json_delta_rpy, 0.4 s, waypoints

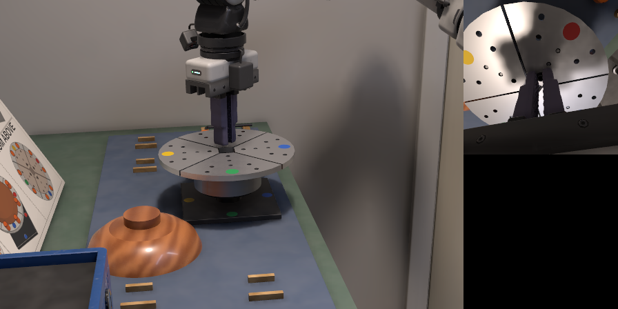R 663 -30 110, 0 1 -100, -60 -80 -1, 8. Camera 589 959 446, 6 -94 -35, -100 -6 -3

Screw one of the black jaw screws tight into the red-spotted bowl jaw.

{"arm": {"position": {"x": 0.1, "y": -1.0, "z": 1.3}, "rotation": {"roll": -0.1, "pitch": 0.3, "yaw": -54.3}, "grip": 0.00}}
